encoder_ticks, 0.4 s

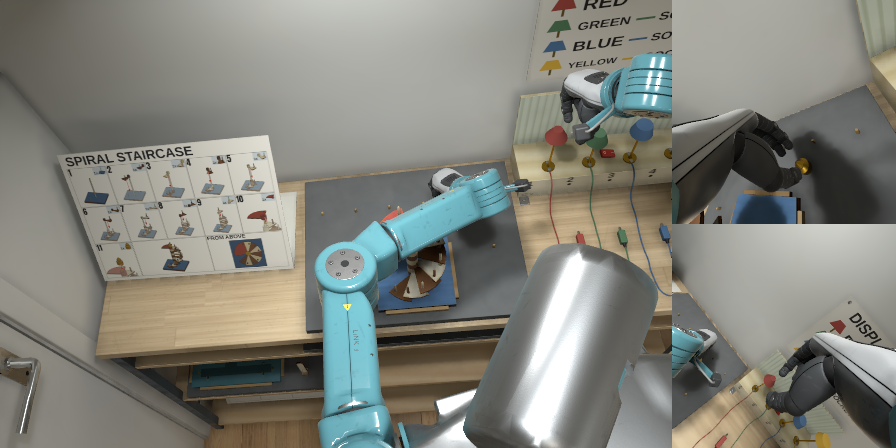R joints 139 51 -105 115 86 -77 64, 500 -213 1143, 0 0 -100, 100 0 0, 16, tips 15 25 124, 15 69 125, 7 44 74. L joints 88 -3 -95 70 44 -85 96, 576 -42 873, 0 0 -100, -95 -30 0, 28, tips 15 -25 124, 24 -69 125, 6 -68 126. Torso joints 272. Base. Camera -28 191 1953, 51 0 -86, -24 -96 -14
3631,2632,849,3355,3029,1167,2776,16,15,25,124,15,69,125,7,44,74,3050,2017,965,2849,2547,1083,3142,28,15,-25,124,24,-69,125,6,-68,126,272,0,0,2048

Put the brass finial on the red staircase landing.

3632,2631,850,3355,3030,1166,2776,16,16,25,124,15,68,125,7,43,74,3009,2016,986,2835,2502,1085,3129,28,15,-25,124,24,-68,125,6,-68,126,270,0,0,2048
